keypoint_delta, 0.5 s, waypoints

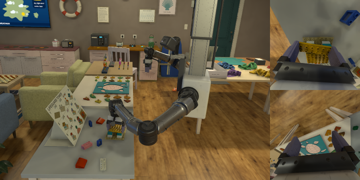R 138 540 1958, 0 100 0, -25 0 -97, 94. L -106 748 1233, 0 100 0, -96 0 27, 89. Base. Camera 832, 1 36 93, 100 -2 0

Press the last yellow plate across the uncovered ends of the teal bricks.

R500500500 L490513525507500480494500518 B500500500
